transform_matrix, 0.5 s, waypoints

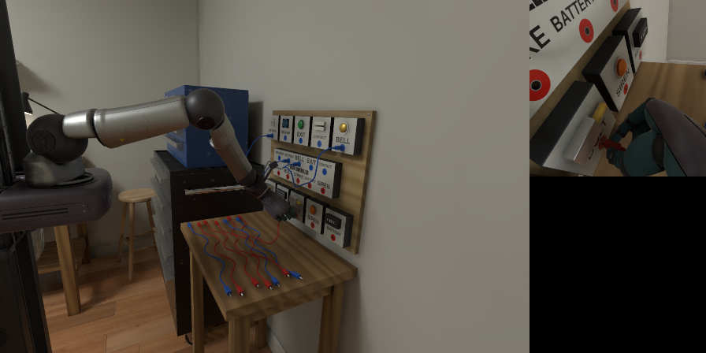R 745 10 87, 70 27 -67, 14 -96 -25, 0, tips 15 38 124, 16 59 125, 7 45 63, -10 43 56, -22 42 51. Base. Camera 201 -785 456, 46 86 -23, 89 -46 4
matrix: 0.705 0.138 0.695 0.745 -0.079 -0.960 0.270 0.010 0.705 -0.245 -0.666 0.087; gripper: 0.000; thumb: 0.015 0.038 0.124; index: 0.016 0.059 0.125; middle: 0.007 0.045 0.063; ring: -0.010 0.043 0.056; little: -0.022 0.042 0.051
base: 0.000 0.000 0.000

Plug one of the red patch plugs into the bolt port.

matrix: 0.702 0.145 0.697 0.754 -0.076 -0.958 0.276 0.014 0.708 -0.247 -0.662 0.087; gripper: 0.001; thumb: 0.017 0.054 0.116; index: 0.019 0.040 0.118; ring: -0.010 0.042 0.056; little: -0.021 0.041 0.052
